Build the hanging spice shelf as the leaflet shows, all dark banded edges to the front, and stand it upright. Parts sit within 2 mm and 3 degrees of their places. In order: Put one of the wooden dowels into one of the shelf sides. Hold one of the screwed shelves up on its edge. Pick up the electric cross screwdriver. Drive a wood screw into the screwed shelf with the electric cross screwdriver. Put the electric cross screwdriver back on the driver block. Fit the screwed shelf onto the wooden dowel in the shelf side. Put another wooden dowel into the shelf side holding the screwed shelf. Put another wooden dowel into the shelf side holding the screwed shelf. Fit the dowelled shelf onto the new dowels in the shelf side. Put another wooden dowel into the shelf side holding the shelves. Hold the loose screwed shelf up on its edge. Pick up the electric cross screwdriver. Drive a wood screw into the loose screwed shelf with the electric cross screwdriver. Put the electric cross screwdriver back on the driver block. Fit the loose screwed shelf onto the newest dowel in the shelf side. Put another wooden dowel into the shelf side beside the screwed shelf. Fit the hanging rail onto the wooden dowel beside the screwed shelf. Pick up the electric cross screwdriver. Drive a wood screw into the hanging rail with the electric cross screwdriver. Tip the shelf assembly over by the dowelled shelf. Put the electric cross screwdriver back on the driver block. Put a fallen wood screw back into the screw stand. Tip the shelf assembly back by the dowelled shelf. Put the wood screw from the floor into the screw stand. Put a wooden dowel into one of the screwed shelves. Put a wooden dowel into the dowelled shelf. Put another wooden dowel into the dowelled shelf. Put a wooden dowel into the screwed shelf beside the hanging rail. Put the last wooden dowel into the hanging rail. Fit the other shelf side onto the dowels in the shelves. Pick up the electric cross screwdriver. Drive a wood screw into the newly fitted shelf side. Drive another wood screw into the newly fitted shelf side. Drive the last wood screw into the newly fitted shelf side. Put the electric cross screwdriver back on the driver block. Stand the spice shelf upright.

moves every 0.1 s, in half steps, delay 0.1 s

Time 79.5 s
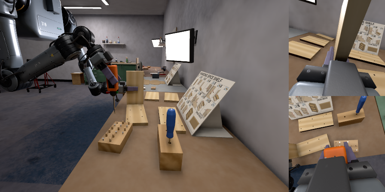C517 R471538401557582498497500400046e357531399 L488560495599502511511500401022e380527540

R499518497
hold
R500500500
hold
R500498500
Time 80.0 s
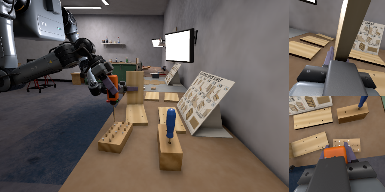C517 R471543401557582498497500400046e356531398 L488560495599501511511500401022e380527540

hold
hold
R502506501
R503514499
R501514498
R500512500
